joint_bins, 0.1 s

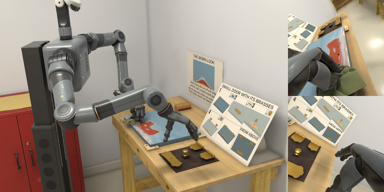R joints 10 56 -1 101 58 -67 0, 586 -429 195, 0 0 -100, 97 23 0, 96, tips 17 -13 122, 29 106 123, 6 107 125, -18 107 121. L joints 68 73 -125 122 -28 -19 107, 371 120 44, -4 -6 -100, -69 73 -1, 0, tips 16 -44 120, 25 -59 125, 6 -57 124, -13 -50 121. Torso joints 774. Camera 499 -1639 803, -4 94 -33, 100 2 -5

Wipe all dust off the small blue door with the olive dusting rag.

129 128 127 127 128 129 127 255 128 128 128 128 128 128 128 128 128 128 128 128 117 138 136 127 116 135 132 0 128 128 128 128 128 128 128 128 128 128 128 128 129
